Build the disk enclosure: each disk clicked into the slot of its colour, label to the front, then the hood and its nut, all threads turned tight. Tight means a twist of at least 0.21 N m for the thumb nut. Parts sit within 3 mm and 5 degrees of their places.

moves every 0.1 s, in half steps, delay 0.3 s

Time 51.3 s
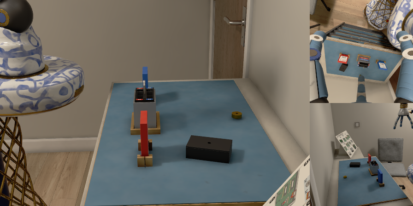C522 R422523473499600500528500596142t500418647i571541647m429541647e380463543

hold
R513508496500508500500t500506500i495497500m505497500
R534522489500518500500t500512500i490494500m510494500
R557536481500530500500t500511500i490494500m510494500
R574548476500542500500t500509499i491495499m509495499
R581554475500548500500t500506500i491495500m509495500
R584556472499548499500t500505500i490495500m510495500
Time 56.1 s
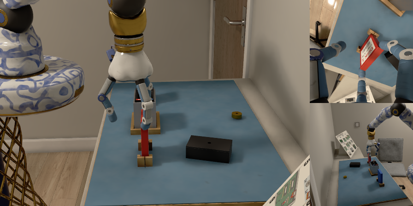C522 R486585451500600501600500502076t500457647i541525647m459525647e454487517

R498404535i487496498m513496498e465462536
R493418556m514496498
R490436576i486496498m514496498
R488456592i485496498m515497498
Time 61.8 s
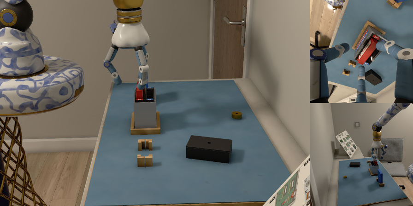C522 R484580494500600501600500501052t500468645i530517645m470517645e438470541

R500504500
R500510500
R499514499
R499516499
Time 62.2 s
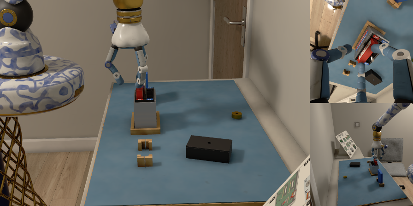C522 R484580494500600501600500501044t500470646i526515646m474515646e438470541

R500522500m498501501
R500528500m498501502
R499528501i500501502m497502503
hold
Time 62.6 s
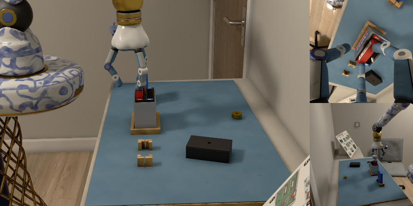C522 R484581493501600501600499502050t500467646i529517645m472516645e438471540

R499520501i500502503m496503504
R499508501i500502504m496503505
R499496501i500502504m495503505
R499484501t500499500i501502503m494504504
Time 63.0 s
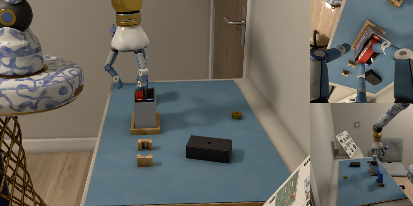C522 R485582493502600500600498502050t500467646i530516645m472516644e438470540

R500474500t500493500i507505501m488507502
R500468500t500488500i510505498m489506498
R500474500t500485500i512506498m490506497
Rt500490500m494503498
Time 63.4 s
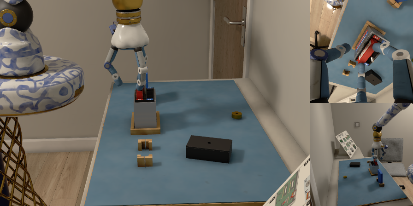C522 R484580494501600501600499502054t500466646i530518648m469518649e437470540

hold
hold
R501498501
R500482511e491496511
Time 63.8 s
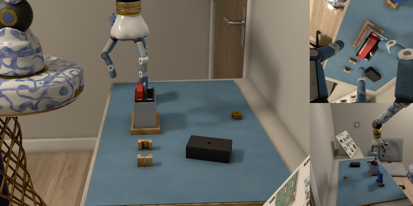C522 R484575494500600501600500501080t500452647i541524647m458525647e434469541

R499470525t500497500i503501500m498501500
R499480554t500494500i506503500m495503500
R500498578m495503500
R499508592
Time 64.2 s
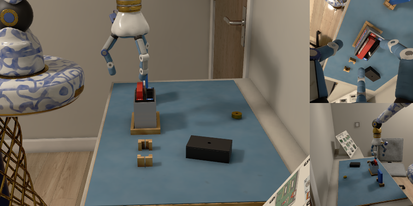C522 R484573495500600501600500501083t500450646i543525647m457525647e434468542

R499508595
R499508592t500499500
R501510593
R499516589
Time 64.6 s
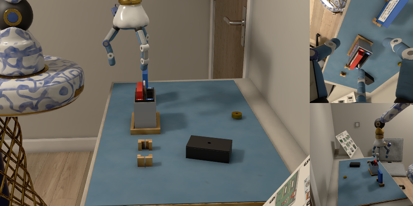C522 R485572515500600500600500501095t500445646i548528647m452528647e424465547

R498522582501502501500
R499530554
R499536525
R501524507
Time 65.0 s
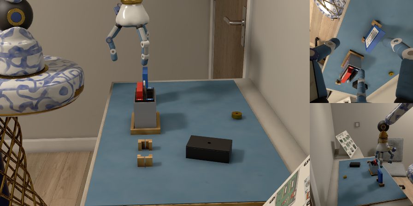C522 R485575532500600500600500501095t500444647i548528647m452528647e421464549

hold
hold
hold
R506504494
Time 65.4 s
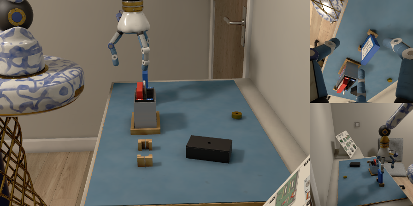C522 R485581538500600500600500500095t500444647i548528647m452528647e425465552

R509508489500498500500
R507516490
R503522497t500503500i498499500m502499500
R500524500t500508500i493496500m507496500
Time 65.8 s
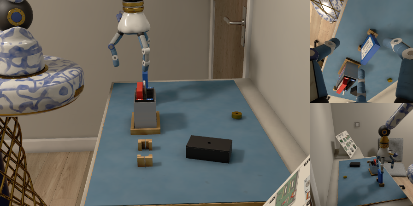C522 R486581537500600501600500501095t500444647i548528647m452528647e425465552

R500522500t500512500i490494500m510494500
Rt500499500i499500500m501500500
R500504500t500512498i483491497m517490497
Rt500529492i463479486m537479486
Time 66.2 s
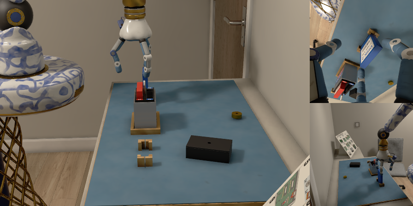C522 R486586536499600501600501501086t500449647i545526647m456526647e430467553

Rt500545482i447470468m553470468
Rt500493502i497503500m502503500
Ri498506501m501507501
Ri498510501m501510501
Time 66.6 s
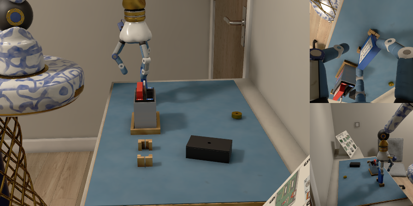C522 R487587536500600500600500501059t500472642i540515646m461515646e431468554

Ri496506501m503506501
Ri494505500m505506500
Ri493504500m506504500
Ri492502500m506502500
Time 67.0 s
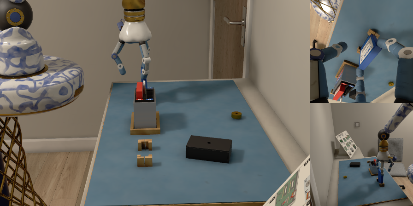C522 R486587536500600501600500501073t500458646i542520646m459521647e431468554

Ri491501499m507501499
Ri490499499m508499499
R500496500i490498499
R501474499i489497499m509498499
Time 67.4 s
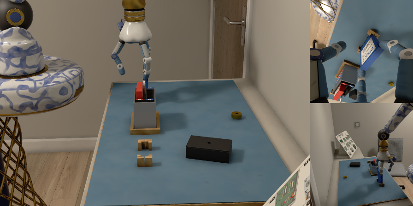C522 R486587536500600501600500501077t500457646i541525647m459525647e431468553

R501446499m510497499
R500418497i488496499m510496499
R500402492i488496499m511496499
R502400476i487496498m512496498
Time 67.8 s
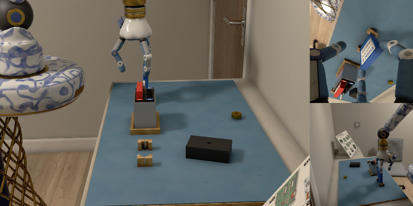C522 R486582536500600501600500501076t500457646i541525647m459525647e427466552

R504408458i487496498m513496498
R507428435500500500500m514496498
R509446417i486496498m515497498
R509466405m515497498
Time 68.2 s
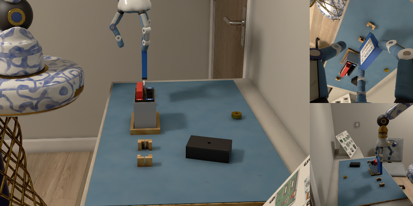C522 R487561531500600501600500501074t500457646i540523647m459523647e415462546

R508480398i485496497m516497498e540510504
R509488397i484497497
R509492403m517496497
R506504422i483497497
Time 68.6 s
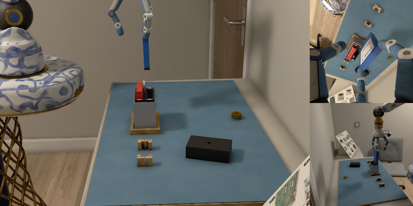C522 R488553514500600501600500501074t500457646i540522647m459522647e417463544

R503516451m518496497
R502514479i482497496
Rm519497496
R500498500i481498496m520497496
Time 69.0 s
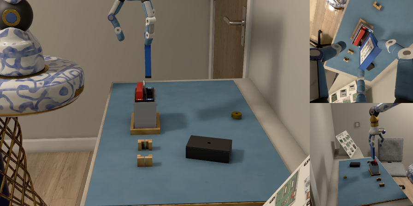C522 R489553494499600501600501501073t500457646i540521647m459522647e429467543

hold
Ri480498496m521497496
R500500500
R500502500i479498496m522497496
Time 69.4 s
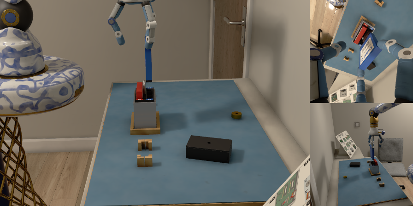C522 R489554493500600501600500501073t500457646i540521647m460522647e430467543

R501508501500502500500
R501520501m523497495
R500532500i478498495m524496495
R499536499
